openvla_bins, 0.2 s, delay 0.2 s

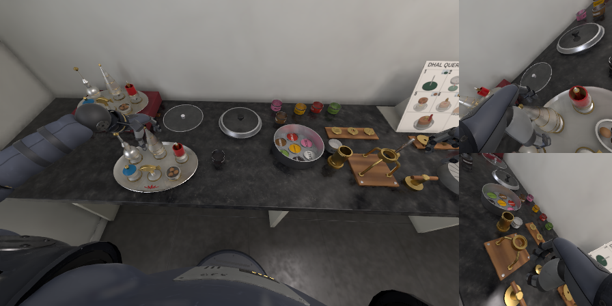R 651 6 527, 0 59 81, -45 -72 52, 26, tips 15 26 125, 24 68 125, 6 67 126, -10 40 66, -21 39 59. L -302 -59 650, 3 58 82, -25 80 -55, 80, tips 15 1 124, 24 -94 126, 6 -94 125, -10 -40 64, -22 -39 59. Base. Head 8 54. Camera 603, 0 -59 -81

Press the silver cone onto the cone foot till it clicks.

128 128 128 128 128 128 70 128 128 128 128 128 128 128 128 128 128 128 128 128 128 128 127 123 121 128 128 128 213 128 128 128 128 128 128 128 128 128 128 128 128 128 128 128 128 128 128 128 128
